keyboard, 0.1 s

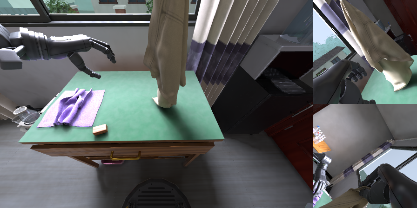R 41 -125 384, -62 74 25, -78 -60 -16, 0, tips 15 43 124, 23 51 126, 8 53 126, -12 47 122, -28 49 109. L -179 193 332, 38 88 29, -67 48 -56, 60, tips 15 -9 124, 21 -84 125, 4 -84 125, -13 -85 122, -27 -87 109. Base. Head 0 39. Camera 632, 0 76 65, 100 0 0

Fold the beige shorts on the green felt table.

L> d2 f1 w6 k3 l1
